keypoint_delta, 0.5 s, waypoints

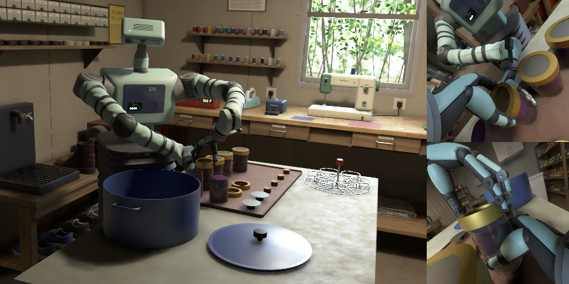R -1 528 1632, 79 34 -51, -55 0 -84, 57, tips 12 2 105, 20 71 105, 5 73 105. L -8 456 1637, 0 100 0, 88 0 -48, 66, tips 13 -2 105, 20 -80 106, 5 -80 105. Base. Camera 571, 1 23 97, 100 -5 0

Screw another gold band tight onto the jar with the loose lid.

R500500500492500488508501512t500520500i499487499m499485497 L500508499467499484533500517t501473498i499515501m500511499 B500500500
